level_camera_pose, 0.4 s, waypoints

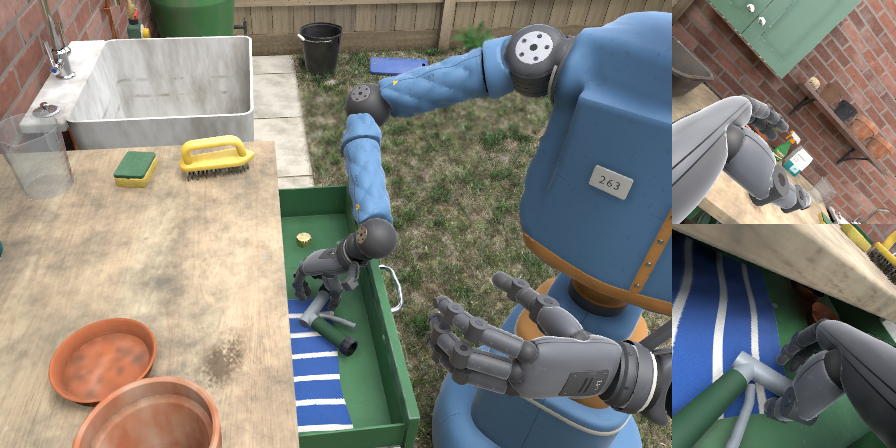R -19 827 752, -2 100 -3, -87 -1 49, 46, tips 17 16 124, 26 78 125, 6 78 125, -13 40 66. L 147 403 368, -62 0 78, 77 14 62, 78, tips 16 1 123, 28 -94 124, 6 -94 124, -17 -94 121. Camera 853, 1 64 77, 100 -2 0
R495707438498600497413499549046t500500500i500500500m500500500r500500500 L537601342438500578577514562078t500500500i500500500m500500500r500500500

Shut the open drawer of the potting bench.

R497691438498600498413499549071t500486500i501513500m500513500 L537601342438500578578514562078
